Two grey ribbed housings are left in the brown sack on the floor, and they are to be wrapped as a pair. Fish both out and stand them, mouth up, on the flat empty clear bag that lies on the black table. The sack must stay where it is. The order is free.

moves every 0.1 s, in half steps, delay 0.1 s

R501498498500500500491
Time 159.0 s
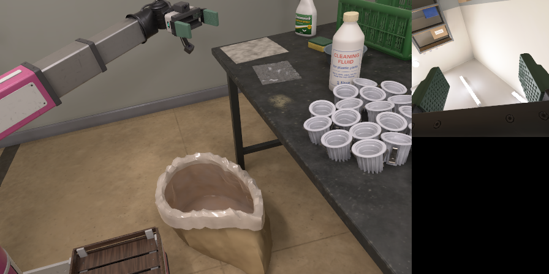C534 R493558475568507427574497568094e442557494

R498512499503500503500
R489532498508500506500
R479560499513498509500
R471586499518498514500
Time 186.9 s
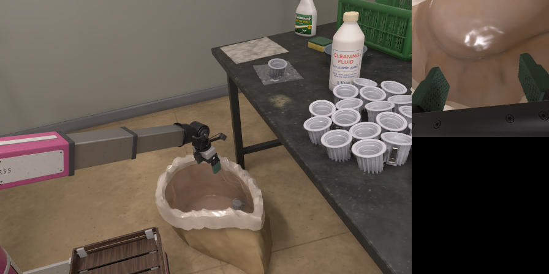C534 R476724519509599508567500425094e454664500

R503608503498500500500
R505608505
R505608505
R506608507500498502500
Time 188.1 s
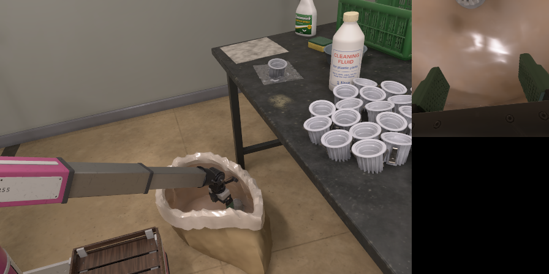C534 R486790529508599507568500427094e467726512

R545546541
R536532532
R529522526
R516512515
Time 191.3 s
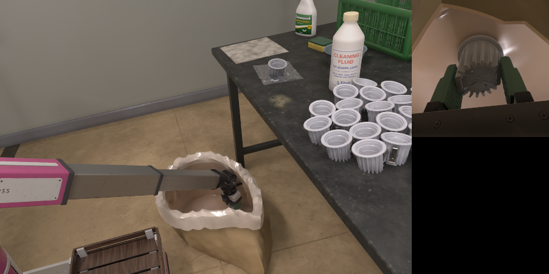C534 R493799536507600507567500426051e474733518

R440418444500498500500
R445414449498496499500
R455406457495492495500
R465398463492490494500
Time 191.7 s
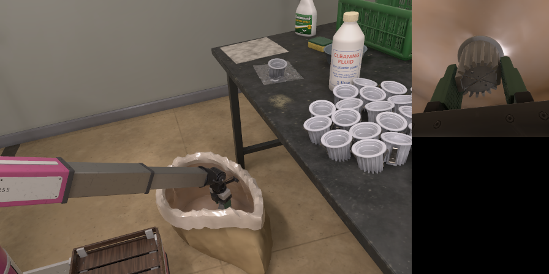C534 R482782525508600506569499427051e461716508

R475390473487486491500
R486388483485482489500
R493386489485480489500
R498384490483480490500
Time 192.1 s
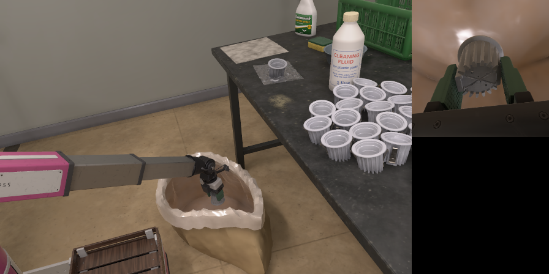C534 R477760520514599498576488436051e454695507

R498384490483480490500
R498386490481480490500
R498384492481480490500
R499384494481480490500
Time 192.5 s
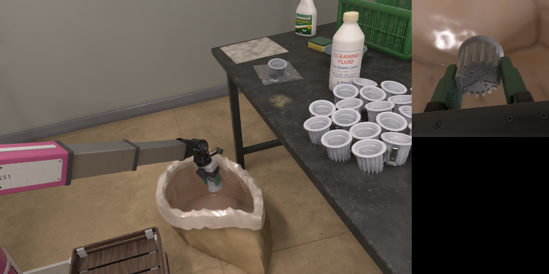C534 R476736519522597488583475450051e449674509

R501384494482480492500
R501384496482480492500
R503384497480480492500
R503384497480480492500
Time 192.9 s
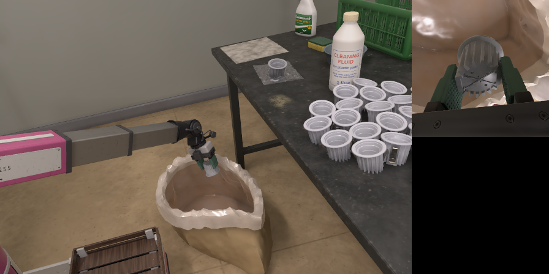C534 R476712518530593479587464467051e445654512

R506384499480482492500
R506384499478482493500
R506384501478482493500
R506384501478482495500
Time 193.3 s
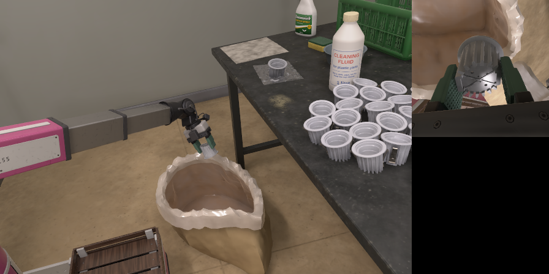C534 R478688518538587470589456485051e442635515

R506384501478482495500
R508384500476482495500
R508384500476484495500
R508384500477484497500
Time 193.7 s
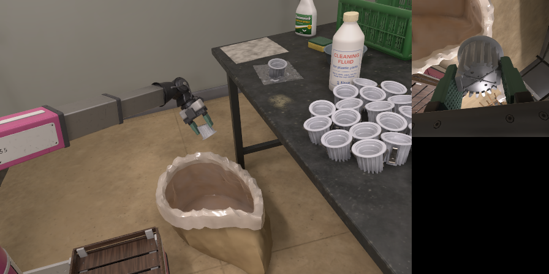C534 R479664518546580462588452504051e440617519

R506382501477484497500
R506382501475484498500
R507384503475486498500
R509384502475486498500
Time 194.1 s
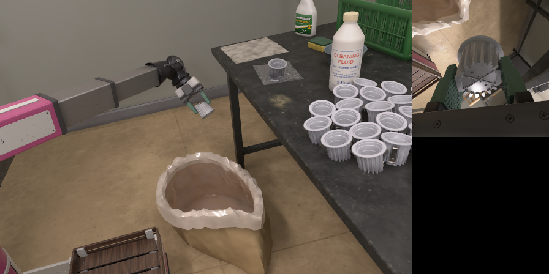C534 R480640518552572454585453523051e438599522

R512384505473486498500
R516384508471484499500
R527390518469484497500
R540396530467484498500
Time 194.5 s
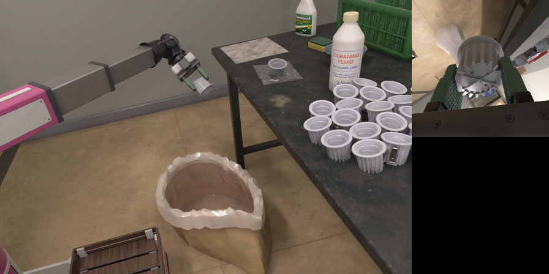C534 R483616520558562447582459541051e439583528

R554412545465486500500
R565428557463486501500
R575452566465488500500
R581470573467488502500
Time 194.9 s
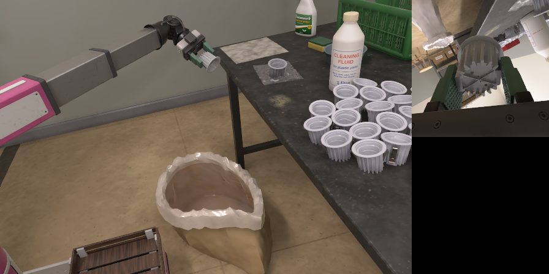C534 R494599530564547439576471558051e449576542

R584486577469490501500
R584496577469492501500
R584502575472492503500
R581508573474492502500
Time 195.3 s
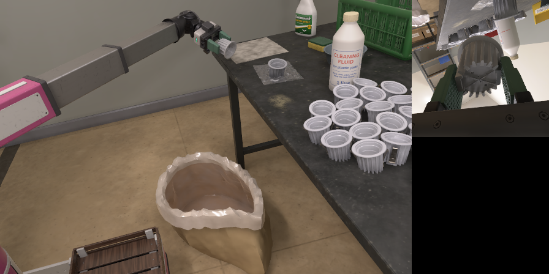C534 R511597546567534434573487567051e464580561

R573526567476494502500
R563550559480496501500
R542564537486498501500
R521562518
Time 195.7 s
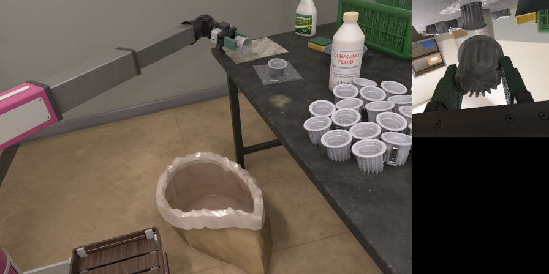C534 R526605560569524432570499571051e476593574

R507550503498498500500
R501536498
R500518498
hold
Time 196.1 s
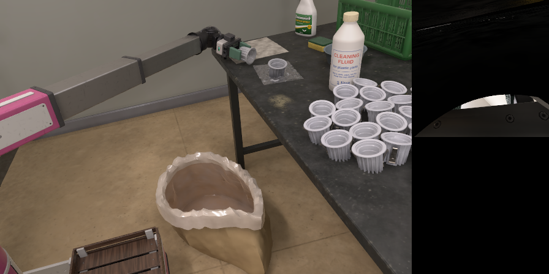C534 R527615561570522432570501572051e477601575

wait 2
R500496498500500500540
R500498498500500500540
R501498498500500500540
R501498498500500500540
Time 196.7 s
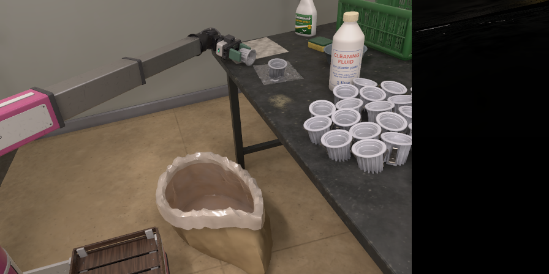C534 R527615561570523432570500572068e477601575

R501496498500500500510
hold
R500496500503500503500
R500494500508500508500
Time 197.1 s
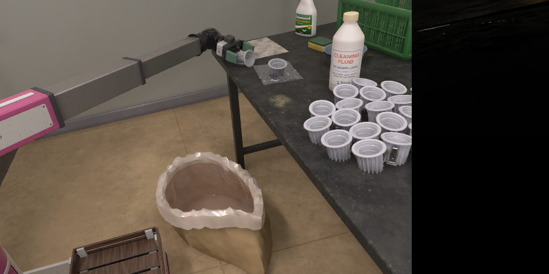C534 R527615561570523432570501572094e477600575

R500490500513500513500
R500486498521500520500
R498482500524500525500
R498482500527500528500
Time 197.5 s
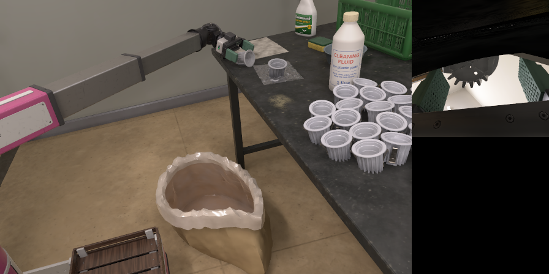C534 R527613561566538436570500572094e478591573

R500484500528500530500
R500484498529500528500
R500488498529500528500
R501490498527500528500
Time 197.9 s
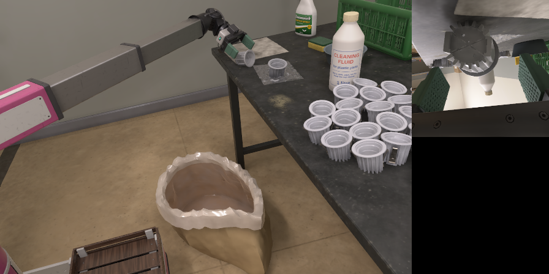C534 R526611561556563446570500572094e483577568

R505494495528500530500
R505498495528500530500
R505500495527500528500
R504502493527500528500
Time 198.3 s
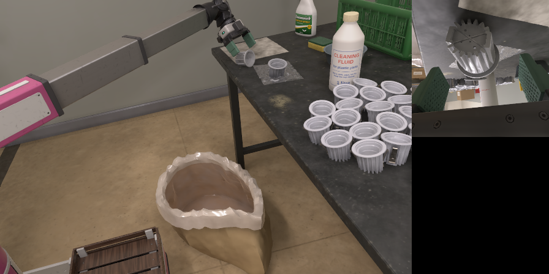C534 R527610561540582460570501572094e491569561

R506502492529500528500
R504500493529500528500
R506500492527500528500
R506500492527500528500
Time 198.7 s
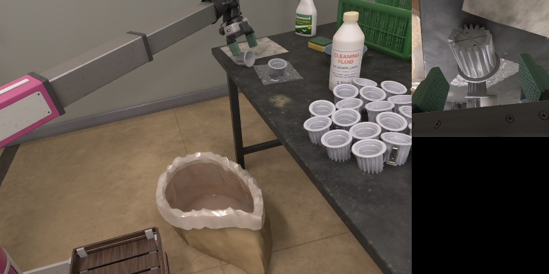C534 R528611560522595478570500572094e500564552

R505498495527500528500
R506498492529500528500
R504498493530500530500
R506498492528500530500
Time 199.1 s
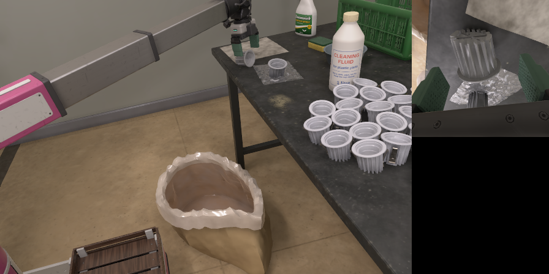C534 R529611559502600498570500572094e510563542

R504496493527500528500
R504496493527500527500
R504496493524500523500
R505496497517500519500
